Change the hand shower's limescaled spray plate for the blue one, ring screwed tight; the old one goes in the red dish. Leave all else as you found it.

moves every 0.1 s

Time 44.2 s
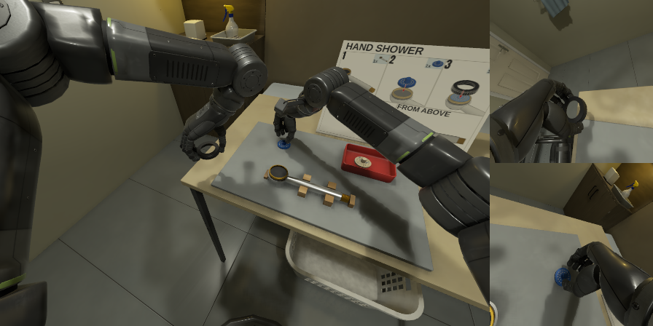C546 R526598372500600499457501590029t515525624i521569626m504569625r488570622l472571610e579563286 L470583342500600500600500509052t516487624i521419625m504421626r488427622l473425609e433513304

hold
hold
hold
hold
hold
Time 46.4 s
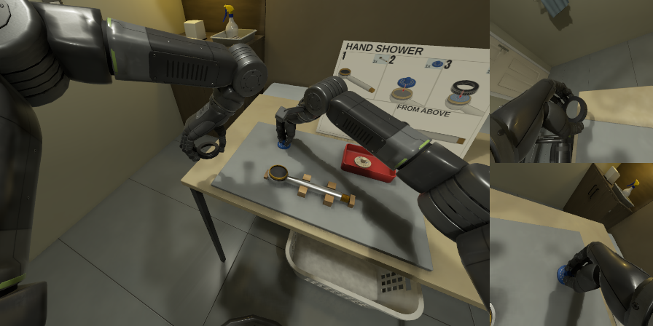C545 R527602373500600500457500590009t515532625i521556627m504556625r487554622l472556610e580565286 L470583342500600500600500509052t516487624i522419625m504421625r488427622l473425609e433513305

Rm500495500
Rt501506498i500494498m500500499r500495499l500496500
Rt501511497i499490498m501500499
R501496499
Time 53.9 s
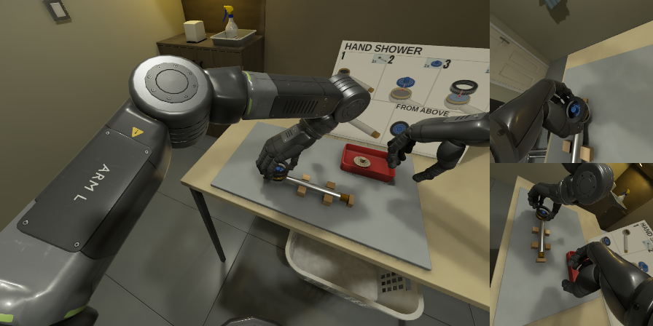C545 R577576314500600500447500585030t515524624i520569625m504569625r487569621l472571610e629559234 L516596336500600500600500509052t515487624i522419625m504421625r488427622l473425609e472534309

L498505499
L499504499
L499502499
hold
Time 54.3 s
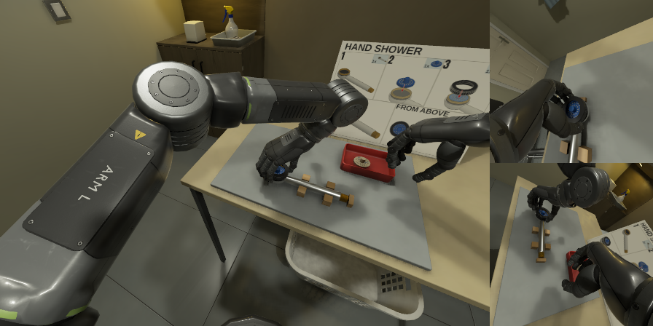C545 R577576314500600500447500585030t515524624i520569625m504569625r487569621l472571610e629559235 L516598336500600500600500509052t515487624i522419625m504421625r488427622l473425609e472535309

hold
L498500499500511500500e494507504
L498500499500524500500t503475496i498516498
L499500500500539499500e485485501
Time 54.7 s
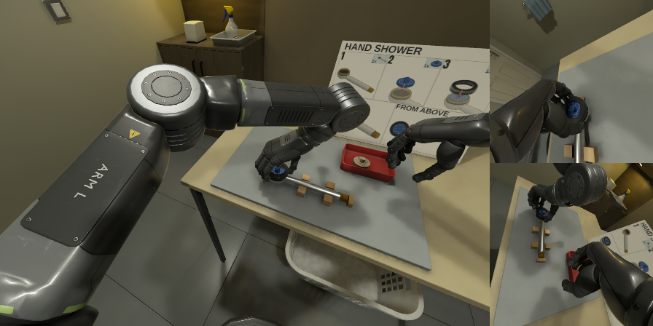C545 R577576314500600500447500585030t515524624i520569625m504569625r487569621l472571610e629559234 L516598336499600500599501487052t517487624i521419625m504421625r488427622l473425609e469536310

L499500500500550499500e479472498
L498500499500556500500
L498500499500557500500e466482502
L498500500500557500500t500475496
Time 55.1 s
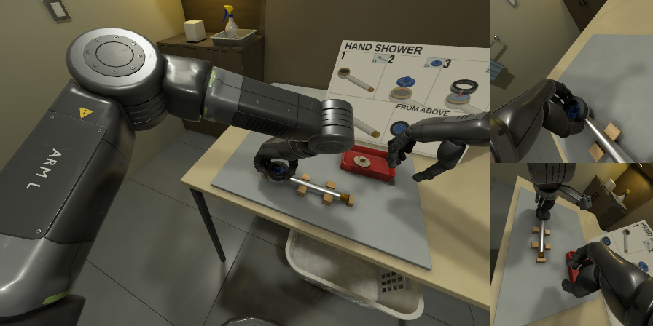C545 R577576314500600500447500585030t515524624i520569625m504569625r487569621l472571610e629559235 L516598336499600500561501420052t518487625i520419625m504421625r488427622l473425609e458526311

L498500500499557499500e455492503
L498500500499557499500t499475496
L498500499500557499500e448502501
L499500499500557499500t498476496m501508499
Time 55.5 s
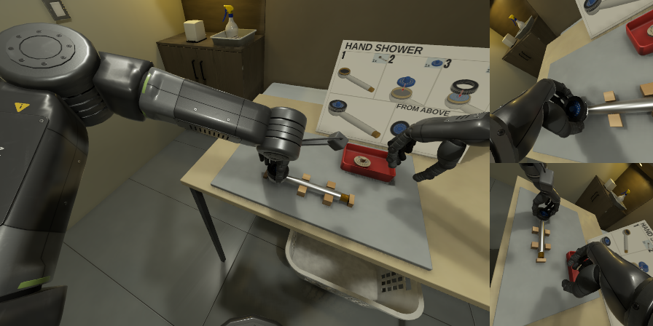C545 R578576314500600500447500585030t515524624i520569625m504569625r487569621l472571610e629559234 L516598336499600500484500401052t517487625i520419625m504421625r488427622l473425609e439524311

L499500499500556500500
L498500500500550499500e462508496
L498500500499543499500
L498500500499538500500e482503496
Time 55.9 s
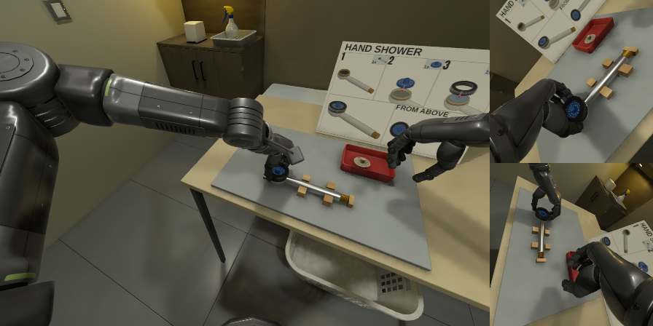C545 R578576314500600500447500585030t515524624i520569625m504569625r487569621l472571610e629559234 L516598336499600500424500434052t515487625i520419625m504420626r488427622l473425609e423528310

L499500500499537500500
L498499501499536499500
L498499501499536499500
L498500501499537500500
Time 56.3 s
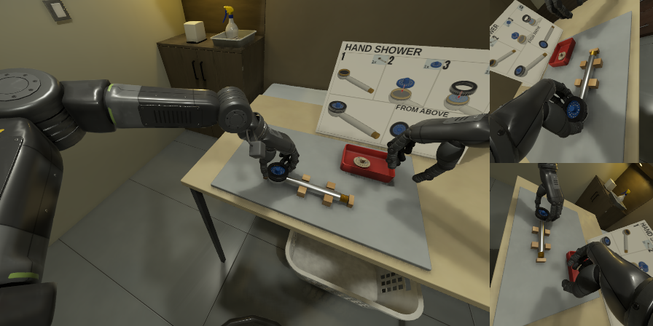C545 R578576314500600500447500585030t515524624i520569625m504569625r487569621l472571610e629559234 L516598337500600501402500480052t515487625i520419625m504420626r488427622l473425609e418535311

L499500501499540500500
L499499501499543500500t499477496i500517498e517530510
L499500501500549500500
L499500500500555500500e544520511
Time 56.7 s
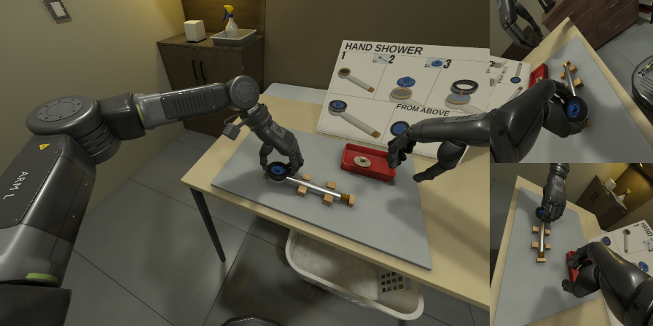C545 R578576314500600500447500585030t515524624i520569625m504569625r487569621l472571610e629559234 L516598337500600501410499543052t515486625i521419625m504420626r488427622l473425609e425547315

L499500500499558500500
L499500500499558500500
L499500500499558501500e566503499
L499500499500555501500
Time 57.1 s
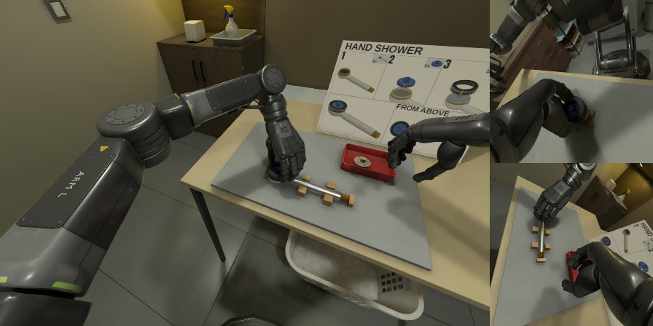C545 R578576314500600500447500585030t515524624i520569625m504569625r487569621l472571610e629559234 L517598337501600500470500595052t514486624i521419625m504420626r488427622l473425609e447551317

L499499499500545501500
L498499499500532501500
L498499499500517501500
hold
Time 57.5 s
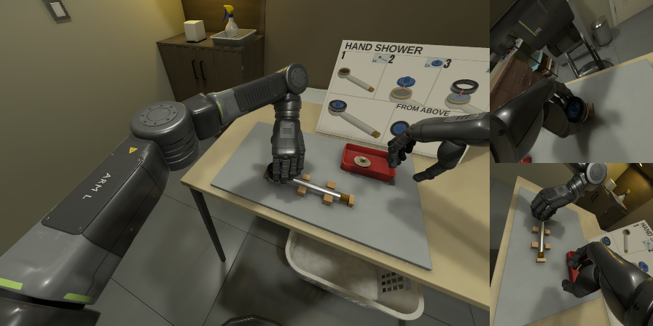C545 R577576314500600500447500585030t515524624i520569625m504569625r487569621l472571610e629559234 L516598336500600499508501600052t514487624i521419626m504420626r488427622l473425609e462551315

hold
Lt502479497i499515498
Lt501490499i500507499m500504499
Lt501500500i500499500m500500501
Lt500501500m500499500r500499500l500499500
L499500499500498500500t500501500i500498500m500498500r500498500l500498500
L499500499500488500500t500502500i500498500m500498499r500497500l500497500e491498502
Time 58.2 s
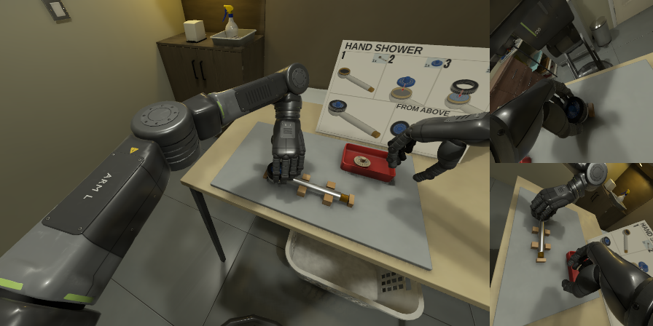C545 R577576314500600500447500585030t515524624i520569625m504569625r487569621l472571610e629559234 L516598336500600500507501600056t514489625i521417625m504418626r488426622l473424609e462551315

L498499499501476500500t500503500i500497500m500497500r500496500l500496500
L498498500501461500500t501508500i500494500m500494500r500488500l500487500
L498498499500450500500t501506500r500487500e448502506
L498499499500444500500t501503500i500498500
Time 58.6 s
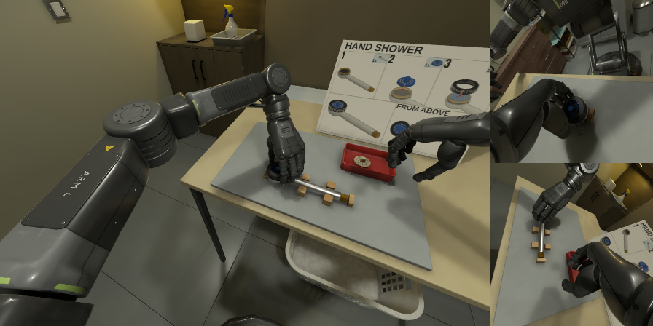C545 R577576314500600500447500585030t515524624i520569625m504569625r487569621l472571610e629559234 L516598336499600501468499595066t514494625i521412626m504414626r488418622l472414610e447551317

L499498499500442499500l500498499e440495498
L500498499500442499500
L499499499500444499500e454482491
L500499499500449499500e466471489
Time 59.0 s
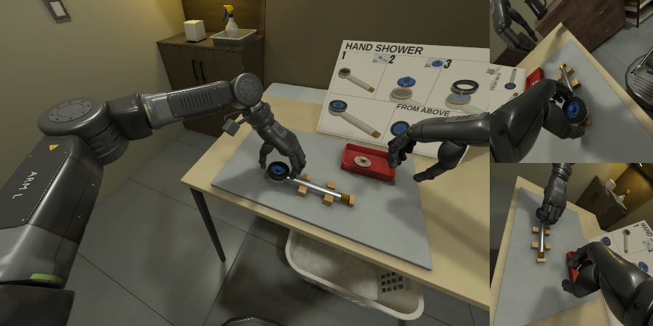C546 R578576314500600500447500585030t515524624i520569625m504569625r487569621l472571610e629559234 L516598336498600500406498534069t515495625i521411625m504411626r488411622l473413610e426547315

L499498499500453499500
L499498499500458499500
L499499499501462499500e499460489
L500499498501465500500
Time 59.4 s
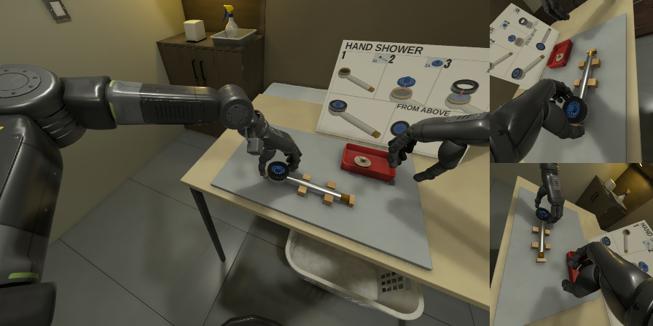C546 R578576314500600500447500585030t515524624i520569625m504569625r487569621l472571610e629559234 L516598337499600500402499479069t515495625i521412625m504411626r488411622l473413610e420532311

L500498498500466500500e513469492
L499500499499464500500e509491499
L499500500500462500500e509509506
L500498500501460500500e514516510
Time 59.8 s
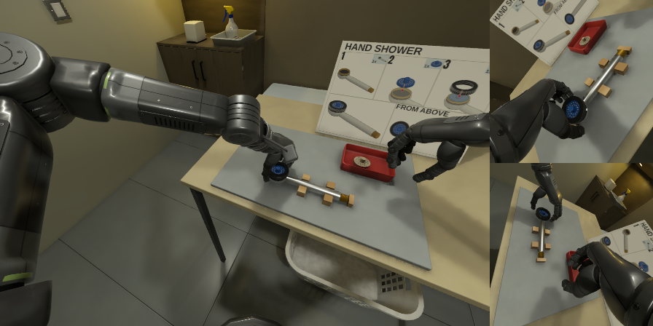C545 R578576314500600500447500585030t515524624i520569625m504569625r487569621l472571610e629559234 L516598337499600499429499430069t515495625i521412625m504411626r488411622l473413610e424526310

L499499499500453500500
L500498500500446500500
L500498499501443500500e553492502
L500499499501442501500
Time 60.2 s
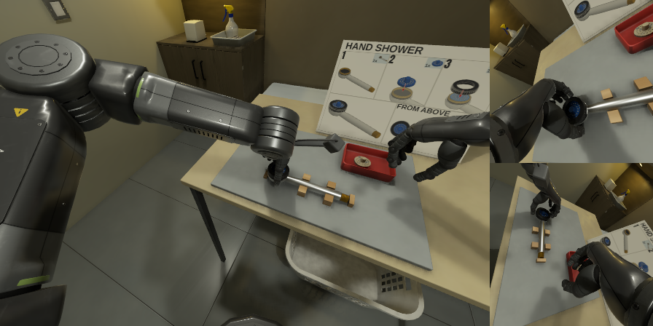C545 R578576314500600500447500585030t515524624i520569625m504569625r487569621l472571610e629559234 L517598337500600500492500400069t515495625i521412625m504411626r488411622l473413610e438526312

L499499499500442501500e554500499
L499500499499442501500e552503496
L498499499499442501500e548505494
L499499498499442501500
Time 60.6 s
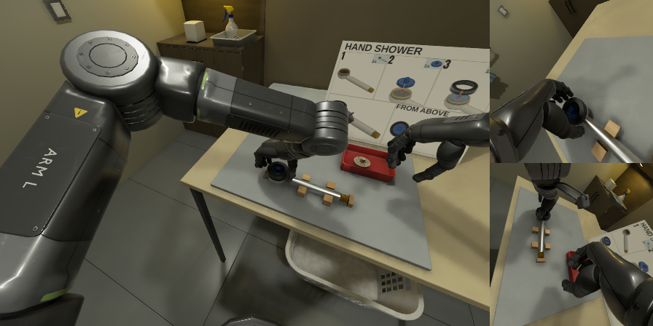C545 R578576314500600500447500585030t515524624i520569625m504569625r487569621l472571610e629559235 L516598337500600500568500426069t515495625i521412625m504411626r488411622l473413610e458527311

L499499498500442500500
L499499498500445500500e528533502
L499499499500455500500e521524500
L498501499499467501500e517510496
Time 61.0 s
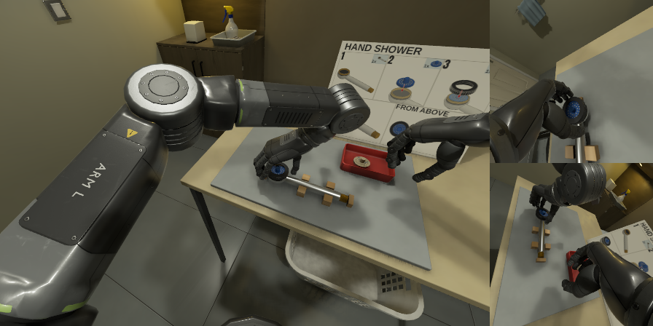C545 R577576314500600500447500585030t515524624i520569625m504569625r487569621l472571610e629559235 L516598337500600500600500493069t515495625i521412625m504411626r488411622l473413610e469537311

L499499499500482500500
L499499498500494500500
hold
hold
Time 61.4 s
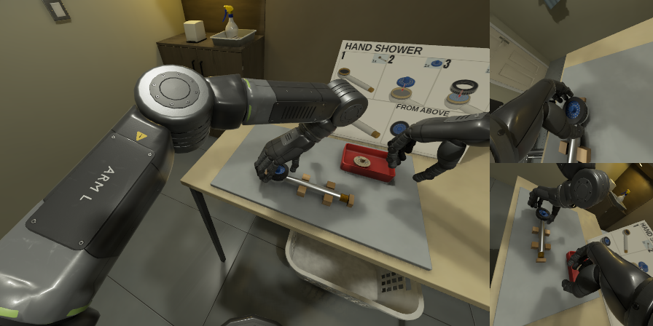C545 R577576314500600500447500585030t515524624i520569625m504569625r487569621l472571610e629559235 L516598336499600500600501509069t515495625i521412625m504411626r488411622l473413610e472537310

L499499499t500498500i500502500m500503500r500502500l499499499
L499499497t500492500i500508500m500508500r500508500l499504499
Lt500489500i500512500m500512500r500511500l499508499
L498499498500502499500t500490500m500505500r500505500
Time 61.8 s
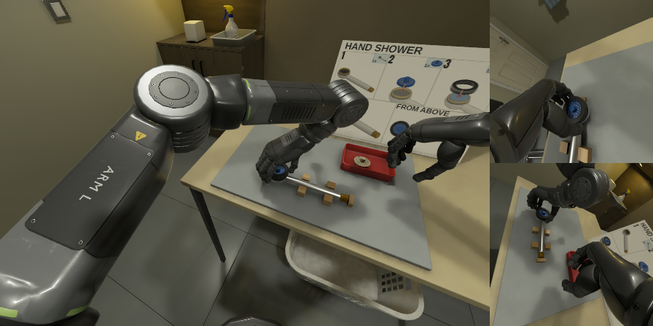C545 R577576314500600500447500585030t515524624i520569625m504569625r487569621l472571610e629559234 L516598336499600500600501509055t515489625i521418626m504420626r488420622l473420609e472536310

L498499500500512500500t500501500i500500499m500502500r500505500l500502499e495502502
L499499500500524500500t501488499i500506499m500502499r500503500l500501500
L500499499500538500500t502474495i500513498m500506498e487485500
L499499499500549499500t503463491i499519497m501509497e481472498
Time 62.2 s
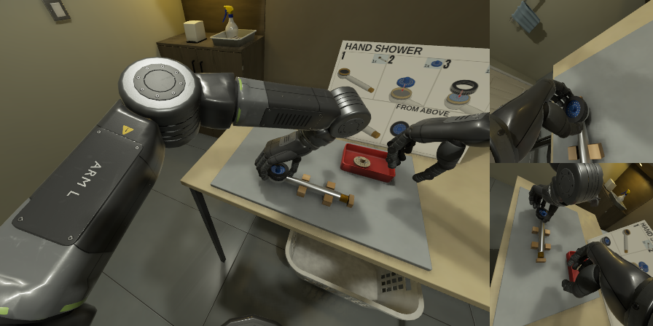C545 R577576314500600500447500585030t515524624i520569625m504569625r487569621l472571610e629559234 L516598336500600500595500469053t515487624i521418625m503420625r488423622l472422609e468534310

L498499499500556499500t502466492m501510498
L498499500500558500500t502466491i499523496m501513497r500504500l500503500e465481502
L499498500500557500500t502468492i500523497
L499498499500557500500t502470493i500521497e456492503
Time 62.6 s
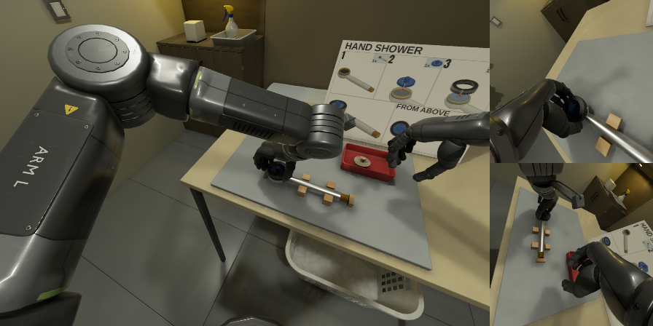C545 R577576314500600500447500585030t515524624i520569625m504569625r487569621l472571610e629559235 L516598336499600500551500414052t514486624i521418625m504420625r488426622l472424609e454525311

L500498499500556499500t502473494i500519498m500511498e450495502
L499499499500556499500t502476495i499517498
L499498499500557499500t502478496i499516498m500510498e448508500
L499499499500556500500t502479496m501509498
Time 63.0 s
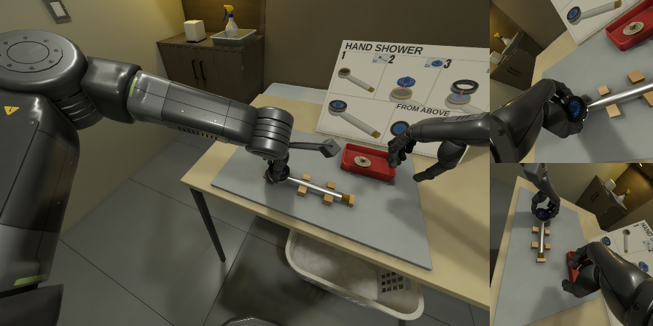C546 R578576314500600500447500585030t515524624i520569625m504569625r487569621l472571610e629559234 L516598336499600500464500407052t515486624i521418625m503420625r488427622l472425609e434525311

L499498499500550500500t501480497e463510497
L499498499499544499500t501481497i500515498e474503495
Re500499500 L500498499499540499500t501479497e483501496
L500499499500537499500t501477496i500516498
